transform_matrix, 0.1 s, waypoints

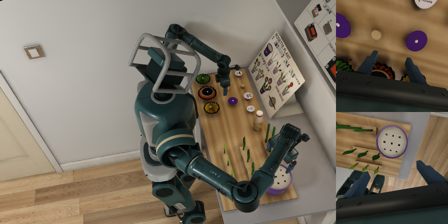R 448 -257 301, -5 10 -99, 36 -92 -11, 110. L 386 385 82, 0 0 -100, -1 -100 0, 65. Base. Camera 5 -1004 1609, 2 65 -76, 98 -15 -10
right matrix: 0.931 0.363 -0.048 0.448 0.366 -0.925 0.102 -0.257 -0.007 -0.113 -0.994 0.301; gripper: 0.110
left matrix: 1.000 -0.010 0.003 0.386 -0.010 -1.000 0.001 0.385 0.003 -0.001 -1.000 0.082; gripper: 0.065
base: 0.000 0.000 0.000

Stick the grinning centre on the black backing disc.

right matrix: 0.932 0.361 -0.035 0.449 0.363 -0.925 0.111 -0.257 0.007 -0.116 -0.993 0.302
left matrix: 1.000 -0.010 0.003 0.462 -0.010 -1.000 0.004 0.366 0.003 -0.004 -1.000 0.074
base: -0.001 0.000 -0.001
